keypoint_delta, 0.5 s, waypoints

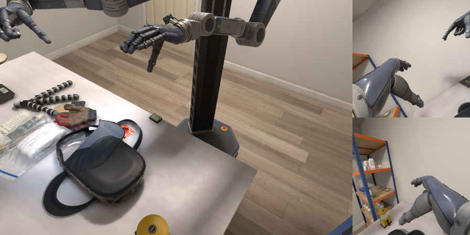R -408 283 614, 64 50 -59, -35 -49 -80, 96, tips 15 -12 123, 24 105 124, 6 106 125, -10 40 66, -21 39 60. L -98 315 562, -57 62 -54, 45 79 42, 96, tips 15 12 123, 21 -106 124, 4 -106 125, -13 -107 122, -28 -104 102. Camera 1547, 1 69 72, 100 -1 0

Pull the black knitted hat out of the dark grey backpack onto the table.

R500630500499500500499500500t500500500i499500500m500500500r500499500l500500500 L501629500
